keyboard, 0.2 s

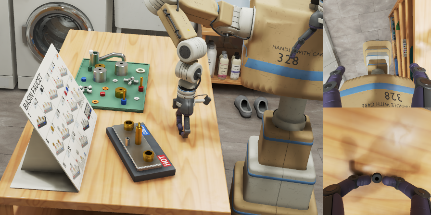R 139 948 1539, 0 100 0, 21 0 -98, 19, tips 0 -19 130, 0 17 131. L 522 624 1507, 0 100 0, -99 0 13, 126, tips 0 75 146, 0 -74 147. Base. Camera 1810, 4 48 87, 100 -8 0

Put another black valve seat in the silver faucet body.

R> x7 thumb 0 2 0 index 0 -4 0
